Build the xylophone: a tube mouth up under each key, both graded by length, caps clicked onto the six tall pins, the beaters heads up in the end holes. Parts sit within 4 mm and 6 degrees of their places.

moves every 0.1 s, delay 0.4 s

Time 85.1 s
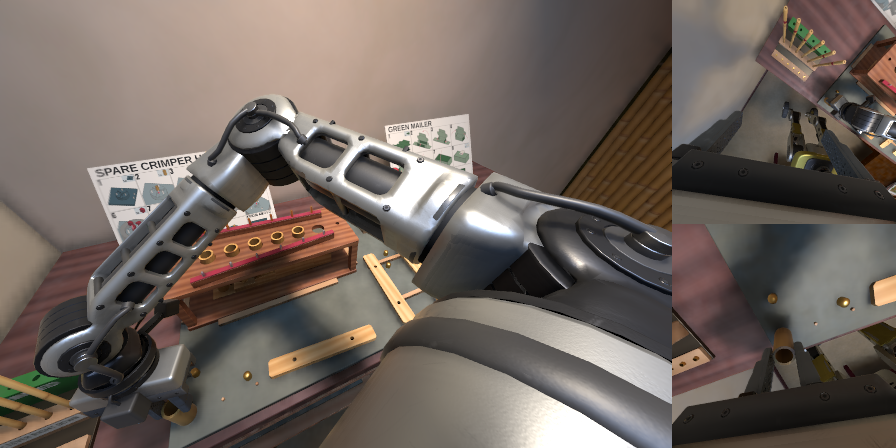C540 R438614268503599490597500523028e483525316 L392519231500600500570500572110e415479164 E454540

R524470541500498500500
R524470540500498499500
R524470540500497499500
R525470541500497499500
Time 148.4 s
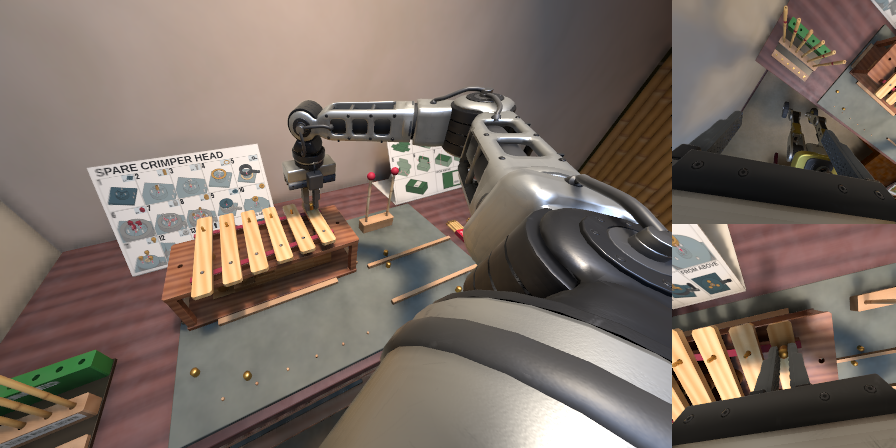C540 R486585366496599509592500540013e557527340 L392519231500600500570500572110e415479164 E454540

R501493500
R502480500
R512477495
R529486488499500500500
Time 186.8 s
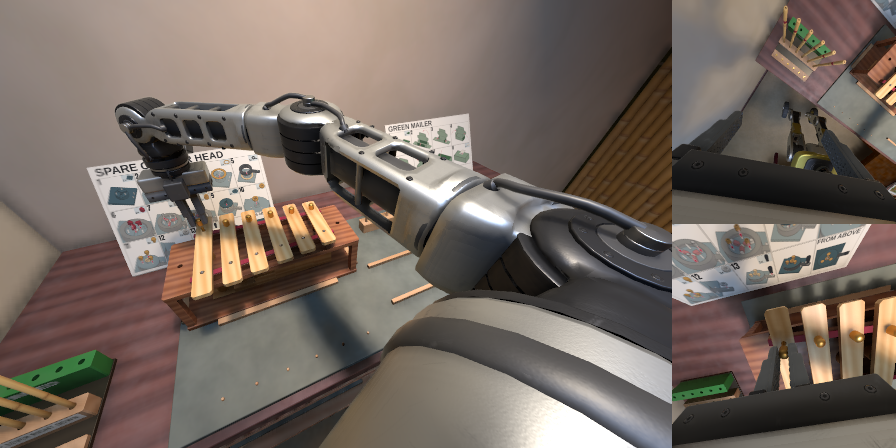C540 R424581345500600500592500540013e494527327 L392519231500600500570500572110e415479164 E454540

hold
hold
R500502500
hold
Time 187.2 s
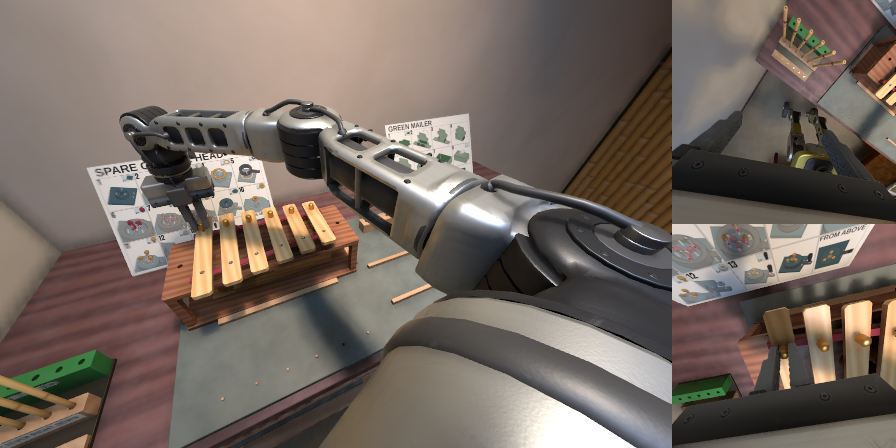C540 R424585345500600500592500540013e494528327 L392519231500600500570500572110e415479164 E454540

R500502500500500500511
hold
hold
hold
R500498500
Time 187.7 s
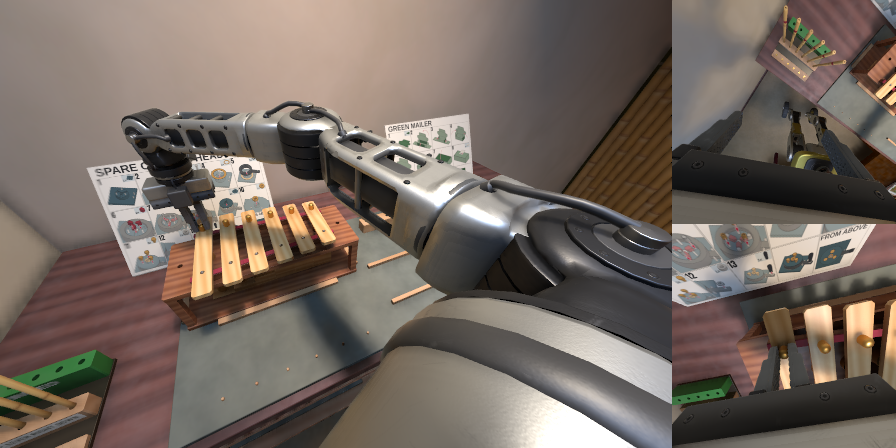C540 R424585345500600500592500540013e494529327 L392519231500600500570500572110e415479164 E454540

R500492500
R500486500
R500483500
R500485500
R500491500
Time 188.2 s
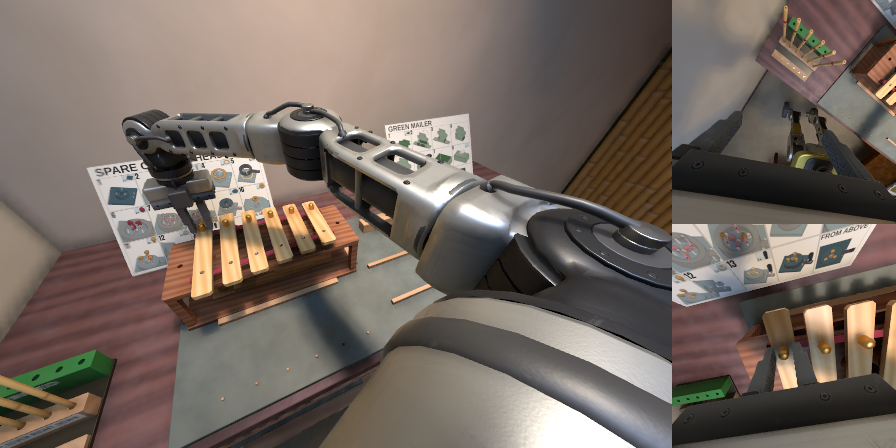C540 R424586345500600500592500540024e494529327 L392519231500600500570500572110e415479164 E454540

hold
hold
R500500500500500500476
hold
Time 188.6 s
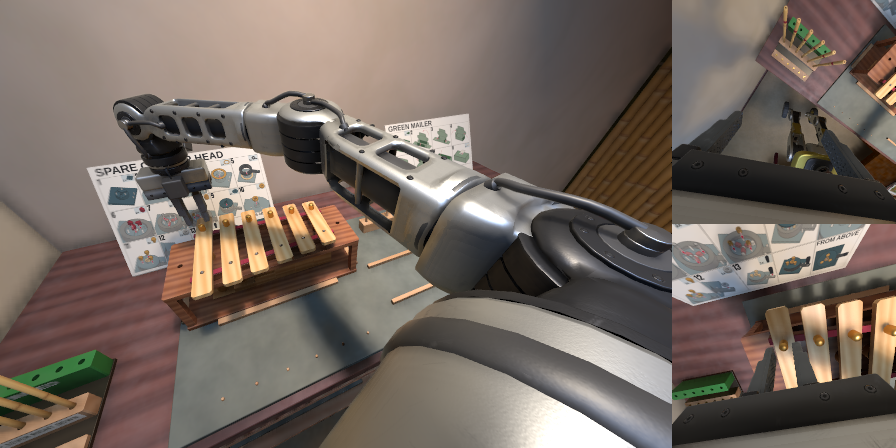C540 R424579345500600500592500540024e494526327 L392519231500600500570500572110e415479164 E454540

hold
hold
R500502500
R500508500
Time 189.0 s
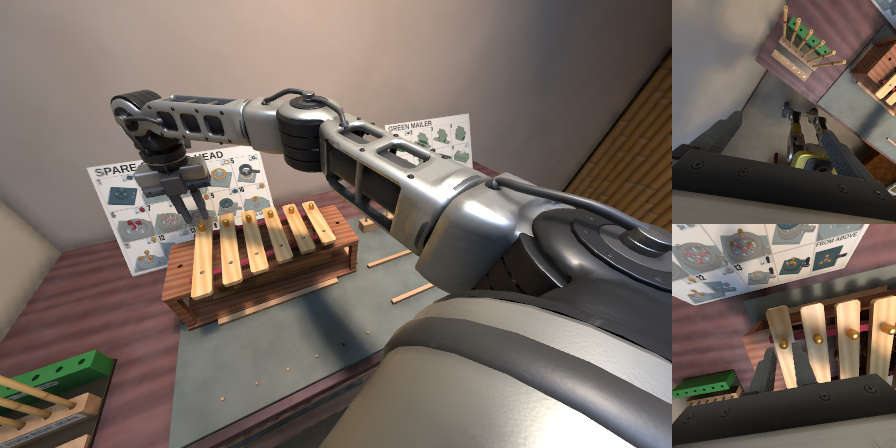C540 R424578345500600500592500540009e494525326 L392519231500600500570500572110e415479164 E454540

R500515500
R500518500
R500518500
R500522500
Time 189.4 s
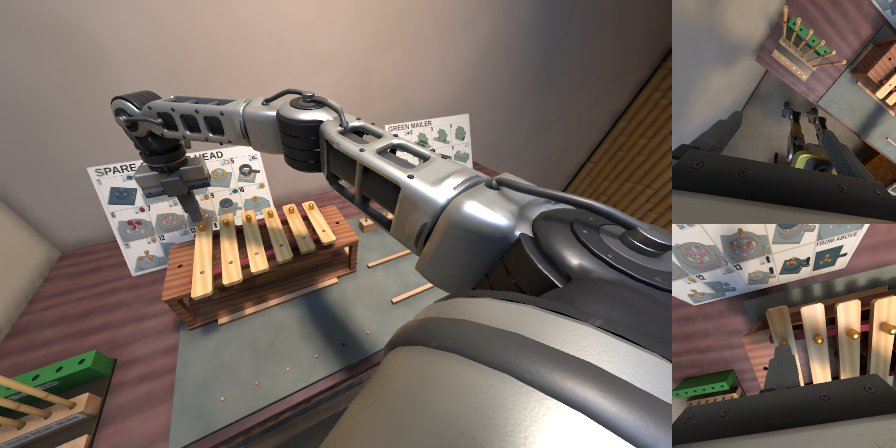C540 R424579345500600500592500540000e494525326 L392519231500600500570500572110e415479164 E454540

R500526500
R500522500
R500516500499500498500
R500515499
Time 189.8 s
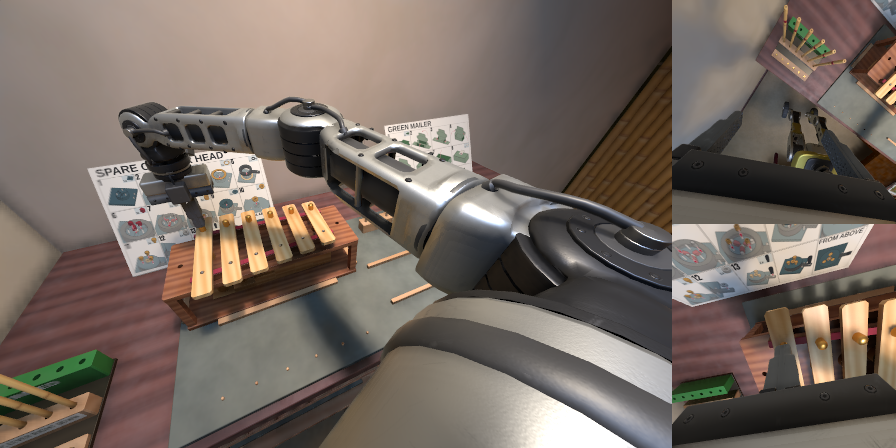C540 R424583346499600501592501540000e493528327 L392519231500600501570500572110e414479165 E454540

hold
hold
R500504500
R503494501
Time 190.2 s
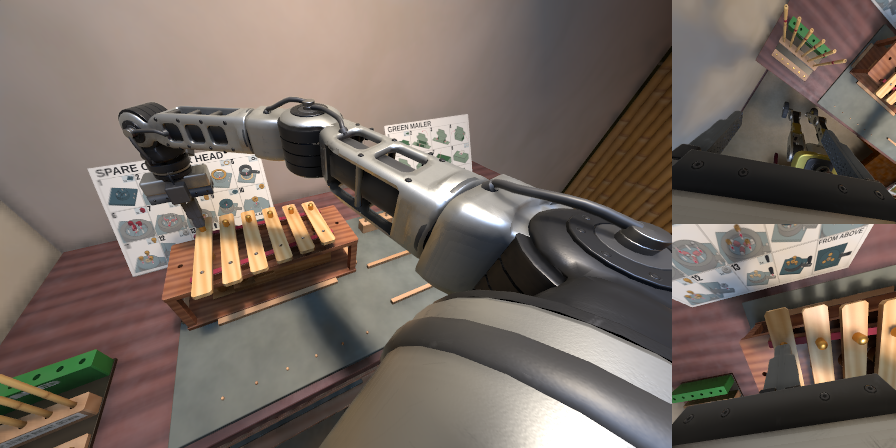C540 R424583346499600501592501540000e493528327 L392519231500600500570500572110e414479165 E454540

R517490505
R530489509
R530498510
R521507508
R510513504
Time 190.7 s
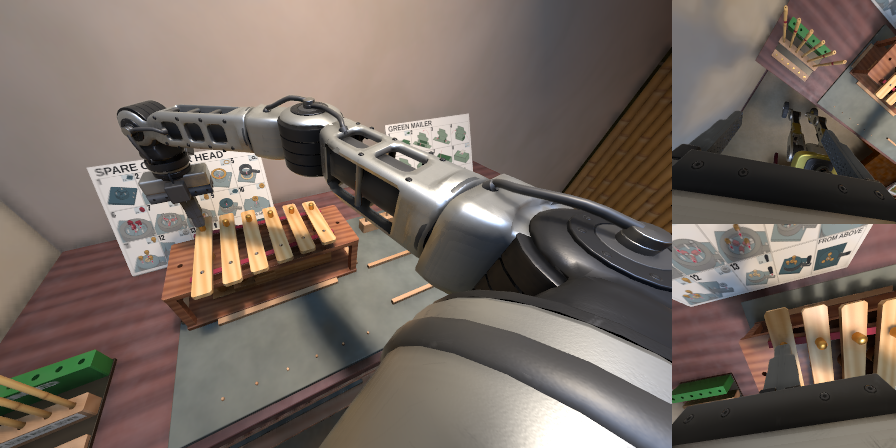C540 R424582346500600500592500540000e494527327 L392519231500600500570500572110e415479164 E454540

R503513501
R500513500
R501518500
R501519500
